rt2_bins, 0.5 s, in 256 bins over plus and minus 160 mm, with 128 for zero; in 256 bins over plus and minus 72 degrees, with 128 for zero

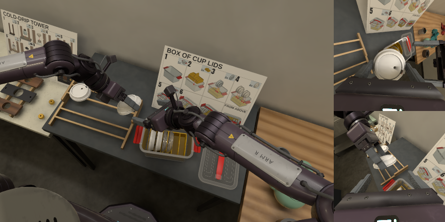R 480 39 266, 21 75 -63, 91 -39 -15, 104. L 491 125 238, 12 -59 -80, -28 -79 54, 91. Base. Camera 150 -119 944, 46 13 -88, 37 -93 6

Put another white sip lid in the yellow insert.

0 129 128 136 129 114 138 14 132 111 130 126 130 132 49 128 128 128
